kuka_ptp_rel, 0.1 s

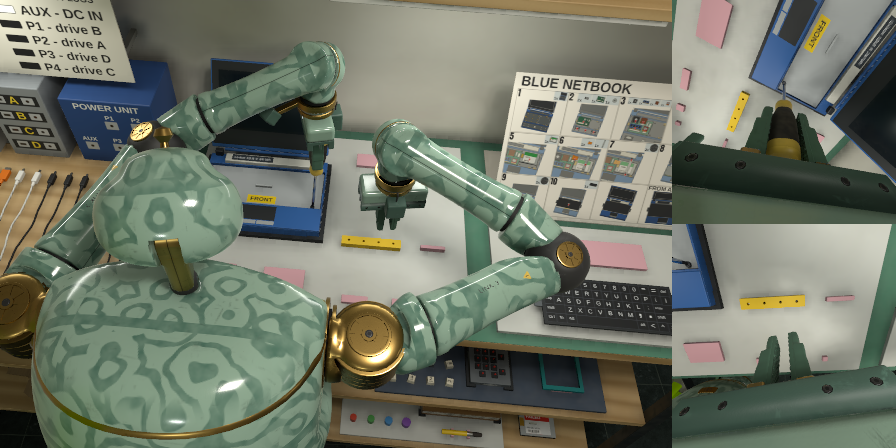R joints 113 66 -78 130 147 -126 100, 412 -272 972, 5 1 -100, 17 -99 0, 13. L joints 114 -19 -70 49 140 -139 -133, 516 -130 1021, 0 0 -100, 97 25 0, 29. Torso joints 205. Base. Camera -251 -205 1842, 60 2 -80, 8 -100 3

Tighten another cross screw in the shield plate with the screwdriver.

R: PTP_REL {A1 -0.02, A2 -0.09, A3 -0.03, A4 -0.07, A5 -0.03, A6 -0.01, A7 0.02}
L: PTP_REL {A1 1.00, A2 0.54, A3 -2.07, A4 0.12, A5 0.85, A6 2.18, A7 7.79}
L: GRIP(0.3)
